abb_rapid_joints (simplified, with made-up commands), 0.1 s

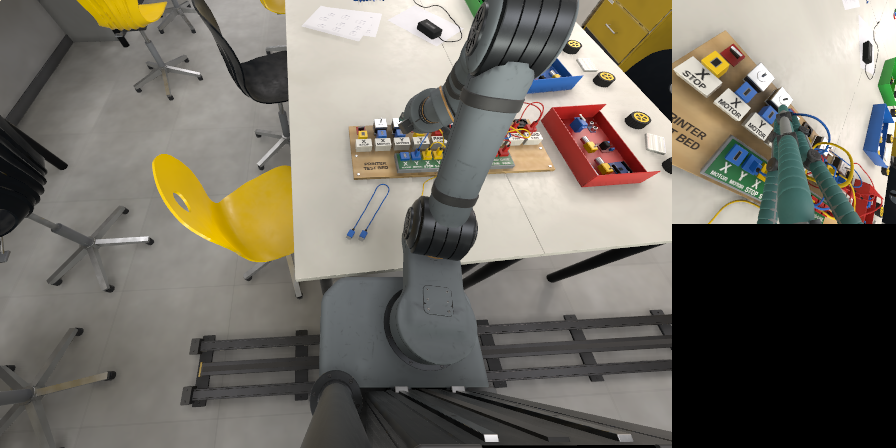R joints 7 4 20 135 -28 -21 -66, 669 -52 107, 67 5 -74, 74 9 67, 12. Torso joints 636. Base. Head 0 63. Camera 3 169 699, 45 0 -89, 0 -100 0
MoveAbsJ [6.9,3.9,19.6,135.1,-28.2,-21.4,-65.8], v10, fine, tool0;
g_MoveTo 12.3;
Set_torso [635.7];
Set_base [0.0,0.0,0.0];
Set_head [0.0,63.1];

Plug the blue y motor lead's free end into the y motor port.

MoveAbsJ [4.9,7.1,20.8,135.7,-25.7,-23.9,-67.8], v150, fine, tool0;
g_MoveTo 0.3;
